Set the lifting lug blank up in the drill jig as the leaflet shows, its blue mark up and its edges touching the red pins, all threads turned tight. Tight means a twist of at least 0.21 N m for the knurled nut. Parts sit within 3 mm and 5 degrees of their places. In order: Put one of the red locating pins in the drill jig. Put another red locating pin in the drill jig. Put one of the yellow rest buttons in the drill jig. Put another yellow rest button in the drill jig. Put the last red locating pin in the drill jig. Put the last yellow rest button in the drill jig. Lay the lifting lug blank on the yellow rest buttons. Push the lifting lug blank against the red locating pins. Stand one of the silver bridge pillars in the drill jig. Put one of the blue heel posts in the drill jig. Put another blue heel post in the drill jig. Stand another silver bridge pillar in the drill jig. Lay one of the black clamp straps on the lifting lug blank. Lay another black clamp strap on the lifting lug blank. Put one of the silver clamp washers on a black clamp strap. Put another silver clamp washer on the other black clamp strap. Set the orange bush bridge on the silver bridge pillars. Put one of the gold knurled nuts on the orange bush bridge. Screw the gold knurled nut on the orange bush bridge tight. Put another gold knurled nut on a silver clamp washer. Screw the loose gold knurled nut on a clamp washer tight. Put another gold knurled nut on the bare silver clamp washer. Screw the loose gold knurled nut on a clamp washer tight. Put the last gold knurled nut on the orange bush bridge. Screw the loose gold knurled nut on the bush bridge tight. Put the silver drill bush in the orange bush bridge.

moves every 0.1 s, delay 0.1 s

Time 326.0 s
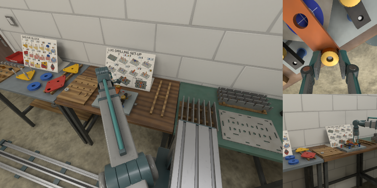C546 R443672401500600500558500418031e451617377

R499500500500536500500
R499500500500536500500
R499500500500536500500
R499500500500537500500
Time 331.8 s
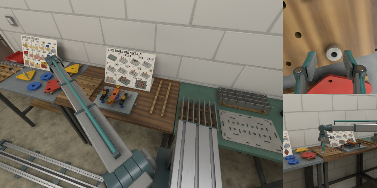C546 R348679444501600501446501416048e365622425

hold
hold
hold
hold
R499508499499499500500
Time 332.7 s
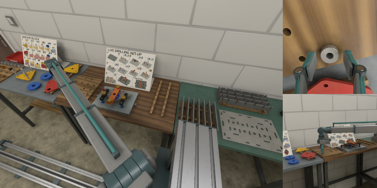C546 R345686444500600500448500415048e361629425

R500503500500500500500
hold
R500500500500500500475
hold
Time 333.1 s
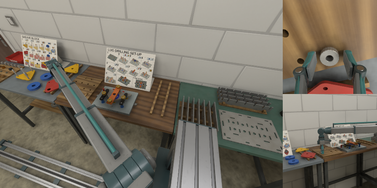C546 R345686444500600500448500415048e361629425

hold
hold
hold
hold
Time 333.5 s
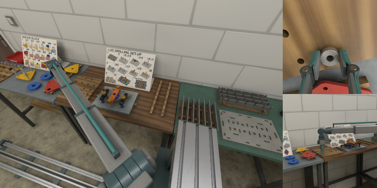C546 R345686444499600500448500415032e361629425

hold
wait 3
R500491500
R501481500
R504469499
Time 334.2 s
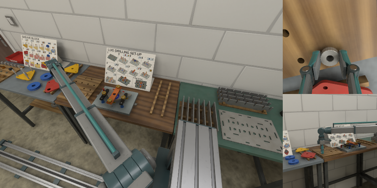C546 R345685444500600500448500415032e362629425

R510463498
R526463494
R542465491
R556473487
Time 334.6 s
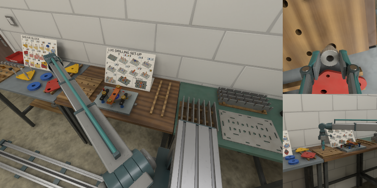C546 R352672442499600500448500415032e369616423

R562479486
R565487484
R566490484
R566493484
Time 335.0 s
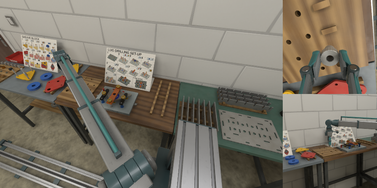C546 R372666438499600500448499415032e384612418

R567494484
R567495485
R567494484
R566494484
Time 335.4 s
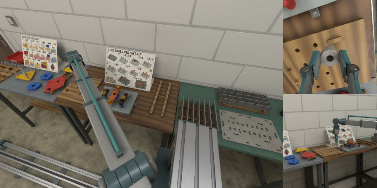C546 R398664431499600500448499415032e411609410

R566494484
R566494485
R566495485
R567496484
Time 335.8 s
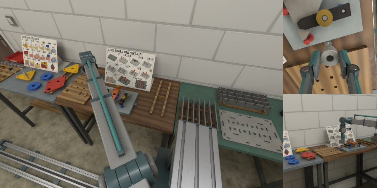C546 R418662427499600500448499415032e426608405

R566497484
R562501485
R554507487
R539512491
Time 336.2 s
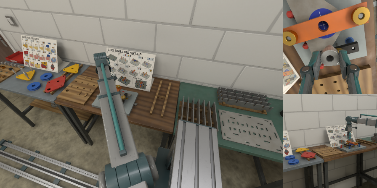C546 R440661421499600500448499415032e446608398

R524514495
R511511498
R504506499500499500500
hold
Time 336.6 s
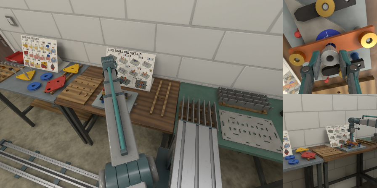C546 R449666419499600500448500415032e455612395

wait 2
R499500499
R499501499499500501500
R499502498498500501500
R499504499
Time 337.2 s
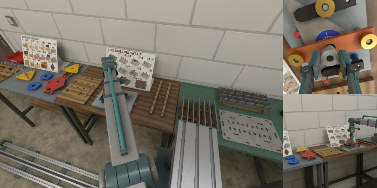C546 R449666419499600500448499414032e456612395

R499506500
R500507500
R500507500
R500508500
